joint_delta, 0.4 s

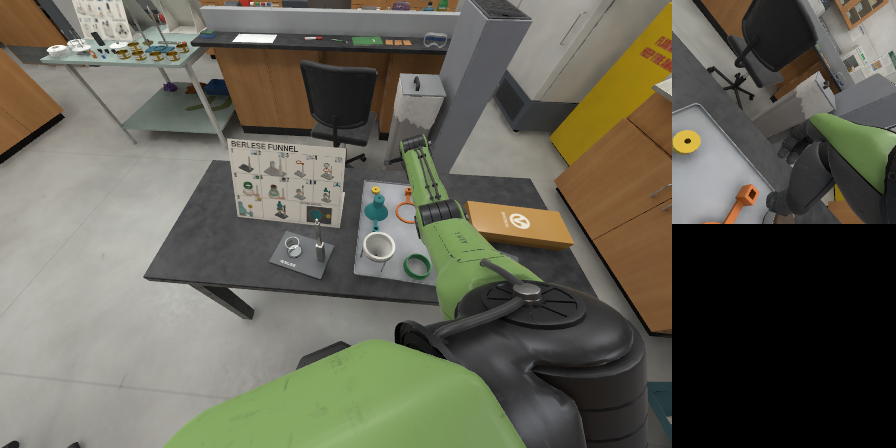R joints 43 29 45 -54 4, 640 -523 137, -10 -29 -95, 92 -39 2, 46, tips 15 17 124, 24 78 125, 7 78 126, -10 40 67. Torso joints 761. Base. Camera 117 -25 745, 53 -20 -83, -35 -94 0

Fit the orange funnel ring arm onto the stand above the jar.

R501501506493500499t500500500i500500500m500500500r500500500 T482 B500500500
